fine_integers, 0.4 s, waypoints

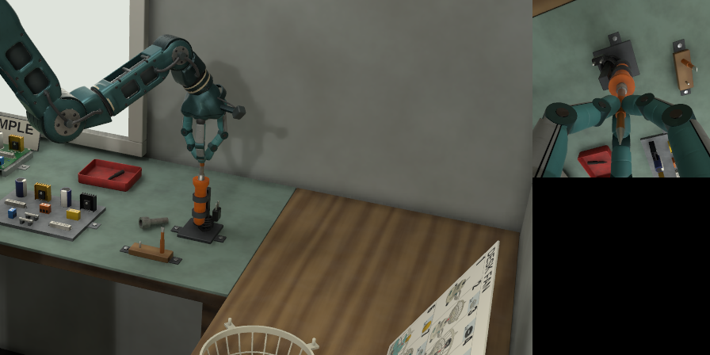R 533 -188 197, 1 -2 -100, -84 54 -2, 4, tips 0 -10 152, 8 5 152, -10 6 152. Camera -892 -1161 976, 78 45 -43, 53 -85 8
53272,-18815,19696,-14981,27586,-336,404,0,-1027,15206,836,482,15234,-956,552,15218

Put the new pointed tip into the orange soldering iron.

53243,-18788,19532,-14990,27596,-303,507,0,-1125,15205,948,489,15240,-1067,558,15222
